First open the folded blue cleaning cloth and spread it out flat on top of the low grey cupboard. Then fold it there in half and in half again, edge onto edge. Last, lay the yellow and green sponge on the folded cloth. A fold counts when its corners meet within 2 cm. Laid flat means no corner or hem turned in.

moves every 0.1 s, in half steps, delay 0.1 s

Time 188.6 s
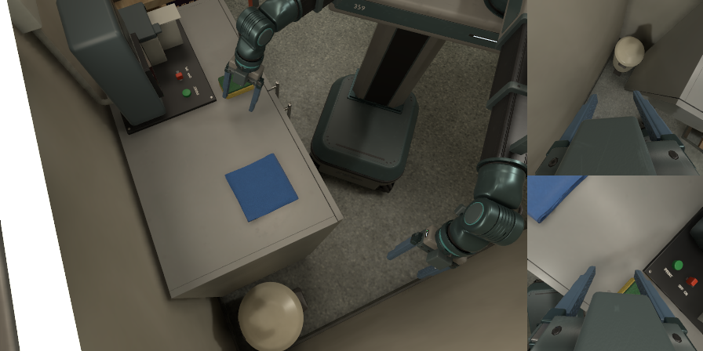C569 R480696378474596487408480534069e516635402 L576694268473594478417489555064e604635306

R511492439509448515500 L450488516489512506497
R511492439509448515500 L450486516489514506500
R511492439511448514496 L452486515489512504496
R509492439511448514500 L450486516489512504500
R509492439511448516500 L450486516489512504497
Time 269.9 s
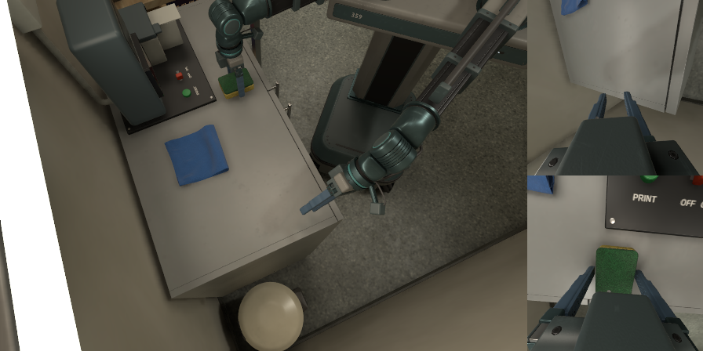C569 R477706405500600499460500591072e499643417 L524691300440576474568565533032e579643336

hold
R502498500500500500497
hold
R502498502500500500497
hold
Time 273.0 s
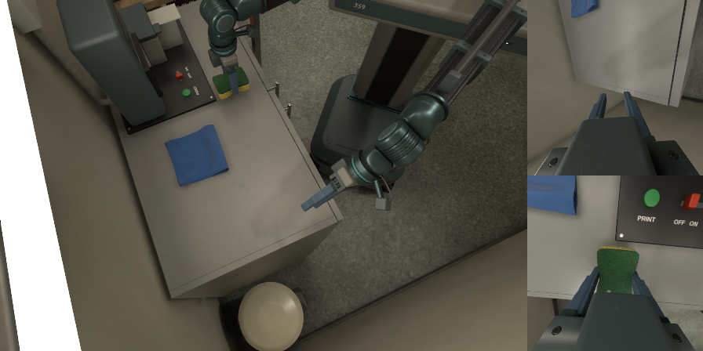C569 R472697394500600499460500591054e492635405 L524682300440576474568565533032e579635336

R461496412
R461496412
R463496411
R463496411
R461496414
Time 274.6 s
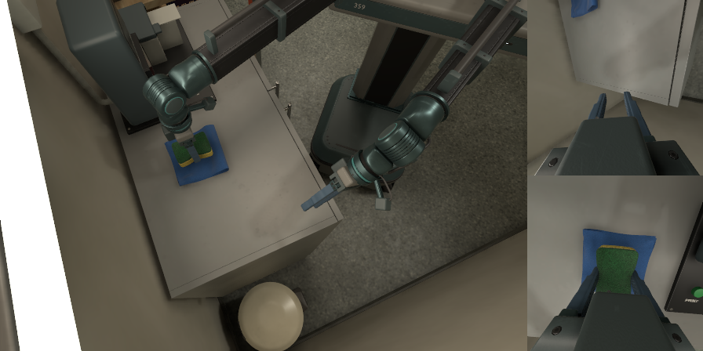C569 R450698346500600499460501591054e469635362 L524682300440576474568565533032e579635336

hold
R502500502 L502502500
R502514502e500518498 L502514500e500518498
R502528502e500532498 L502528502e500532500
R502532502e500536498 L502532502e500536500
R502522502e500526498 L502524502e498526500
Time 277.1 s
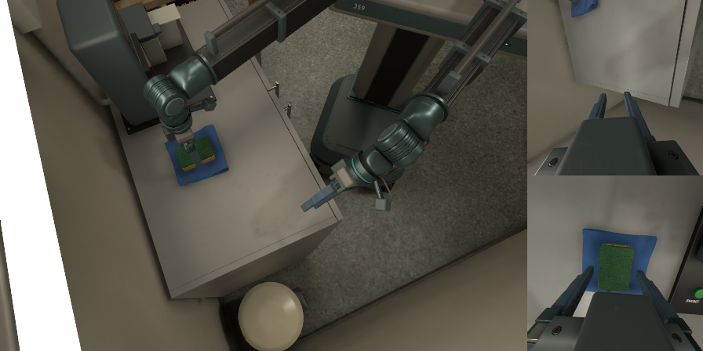C569 R450696346500600499460501591080e469631363 L524680300439575473567566533032e579631336

R502438502e498456498 L502444502e502456502
R502438502e498456498 L502446502e500456500
R502438502e498456498 L502446502e500456500
R500444500e497456496 L502452500e496456499
R502458500e497462496 L502464502e493462495
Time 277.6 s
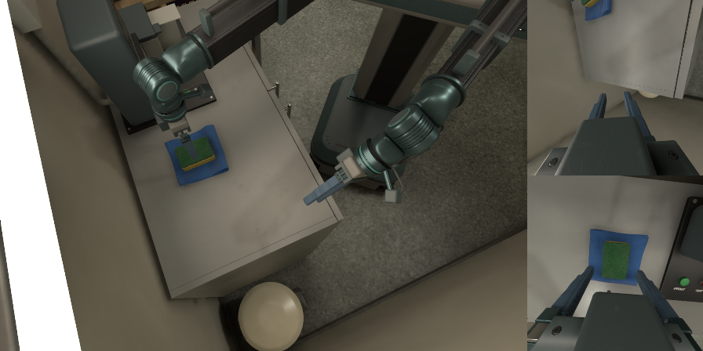C569 R450682346500600499460501591080e469619363 L524666300439575473567566533032e579619336

R502478502
hold
hold
hold
hold
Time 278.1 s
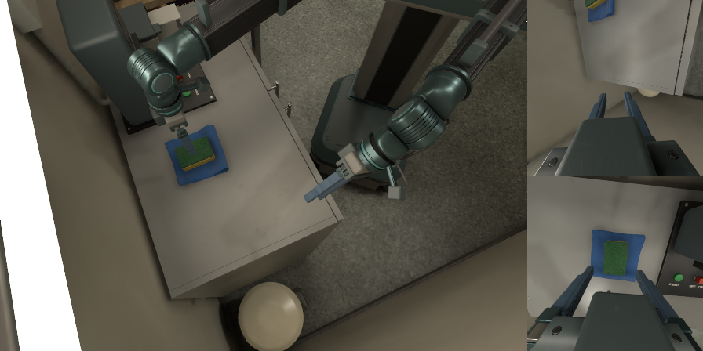C569 R450680346500600499460501591080e469617362 L524664300440576474568565533032e579617336

hold
hold
hold
hold
hold
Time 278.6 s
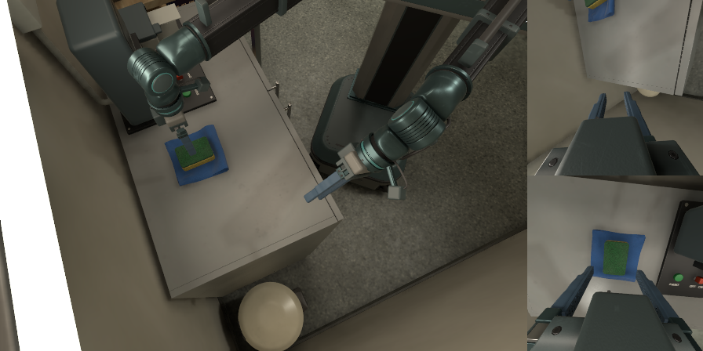C569 R450680346500600499460501591080e469617363 L524664300440576474568565533032e579617336

hold
hold
hold
hold
hold
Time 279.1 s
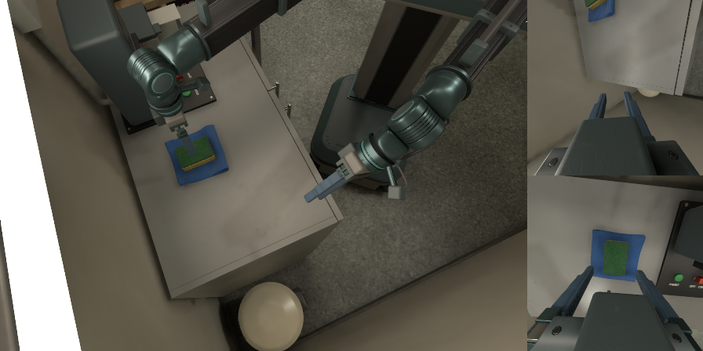C569 R450680346500600499460501591080e469617363 L524664300440576474568565533032e579617336

done
